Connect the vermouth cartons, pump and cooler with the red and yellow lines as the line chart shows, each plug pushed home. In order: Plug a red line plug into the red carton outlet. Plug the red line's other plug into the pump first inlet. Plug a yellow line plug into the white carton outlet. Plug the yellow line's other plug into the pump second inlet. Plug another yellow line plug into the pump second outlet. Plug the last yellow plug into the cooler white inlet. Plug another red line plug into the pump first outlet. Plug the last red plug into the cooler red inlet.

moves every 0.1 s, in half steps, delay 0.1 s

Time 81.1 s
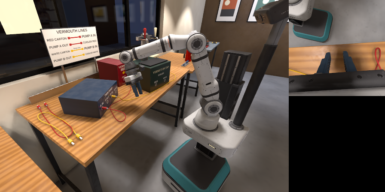C529 R492600432530592477447496415030e565525438

B523500500
B529500500
B535500500
B540500500
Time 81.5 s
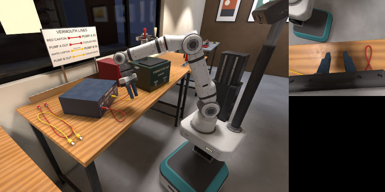C529 R484600426530592477447496415030e556525431

B545500500
B549500500
B553500501
B556500501
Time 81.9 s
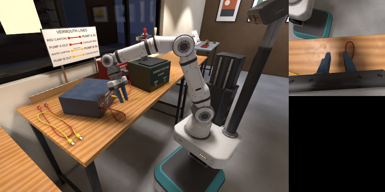C529 R467600411530592477447496415030e541525418

B558500501
B558500501
B559500501
B559500501
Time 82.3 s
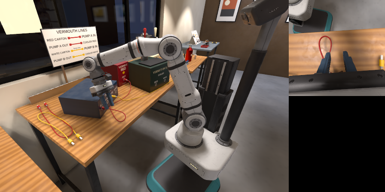C529 R451600397530592477447496415030e524525402

B558500501
B556500501
B554500501
B551500501
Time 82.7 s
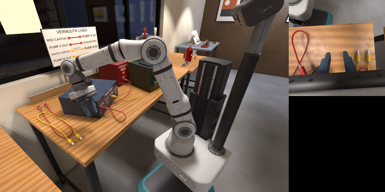C529 R432600380531592477447497415030e506525387

B547500501
B542500501
B537500501
B532500501
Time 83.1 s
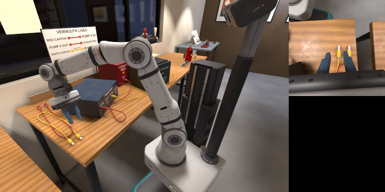C529 R420600370531592477447497415030e493525376

B526500501
B519501501
B513501501
hold
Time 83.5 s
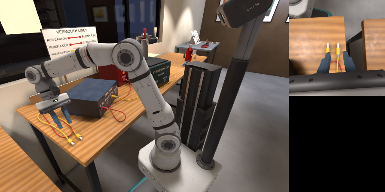C529 R414600365531592477447497415030e487525370

hold
hold
hold
hold
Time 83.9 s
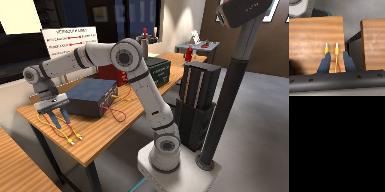C529 R414600365531592477447497415030e486525370

hold
R507510513499502503500 B500500500
R513522525499504503500
R518534540499508504500
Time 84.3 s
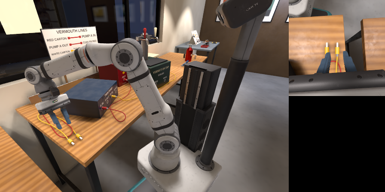C529 R416603368529593476446495416030e487525371

R519544542500512506500
R519550536500512506500
R516550522499508504500
R511544507
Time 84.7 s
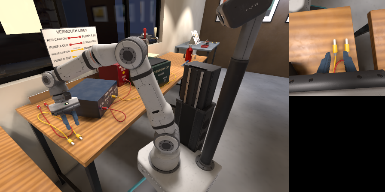C529 R419613374524593474440493420030e490524373

R508534497
R505520496
hold
hold
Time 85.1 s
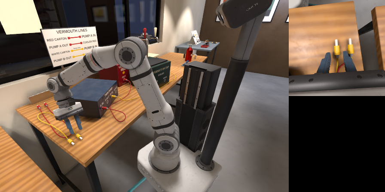C529 R420617374524594474440493420030e489524373

hold
R499500498
R501504497
R502508495503502501500
R502510495
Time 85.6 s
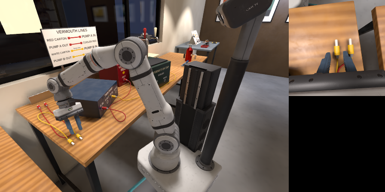C529 R420618373523594475440493420030e489524373

R501508496
R501510497500502500500
R503510497
R503510497
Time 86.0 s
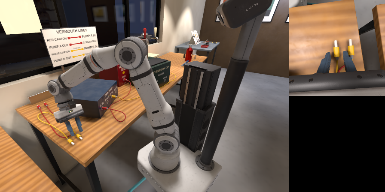C529 R421620372523594475439493421030e489524373

R503510497
R503512497
R503510497
R501508497
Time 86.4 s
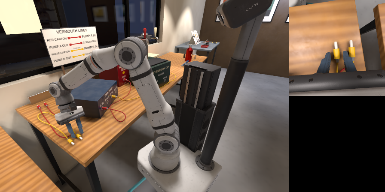C529 R421622372523594475439493421030e489524373

R501506497
R502506499
R502506499
R502506499
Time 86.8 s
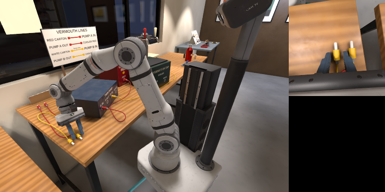C529 R421623372523594475439493421030e489524373

R500500500
hold
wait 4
R500500500500500500470
hold
